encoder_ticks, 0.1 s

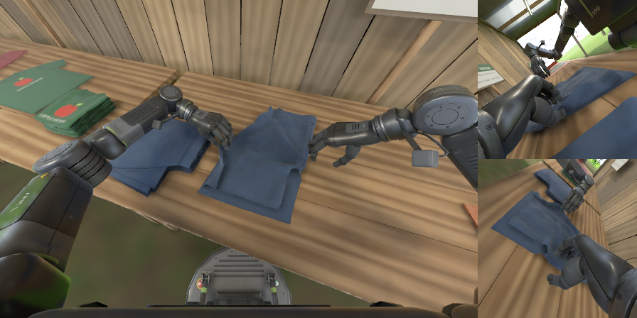R joints 45 66 -21 123 96 -81 -20, 395 -246 892, -1 0 -100, 42 91 0, 44, tips 14 18 125, 21 76 126, 4 77 125, -12 77 121, -27 78 109. L joints 77 28 -72 63 142 -87 -91, 488 53 843, -29 -51 -81, 40 71 -58, 18, tips 15 -30 124, 21 -63 125, 4 -63 125, -13 -63 122, -27 -65 110. Torso joints 193. Base. Head 0 47. Camera 145 -1 1264, 56 0 -83, 0 -100 0
2558,2799,1811,3450,3139,1132,1820,44,14,18,125,21,76,126,4,77,125,-12,77,121,-27,78,109,2921,2371,1234,2763,3666,1054,1007,18,15,-30,124,21,-63,125,4,-63,125,-13,-63,122,-27,-65,110,193,0,0,2048,2047,2584

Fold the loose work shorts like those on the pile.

2558,2800,1811,3450,3139,1132,1820,43,14,18,125,21,76,126,4,76,125,-12,77,122,-27,79,109,2925,2370,1239,2754,3671,1043,1007,18,15,-30,124,21,-63,125,4,-63,125,-13,-63,122,-27,-64,109,193,0,0,2048,2048,2583
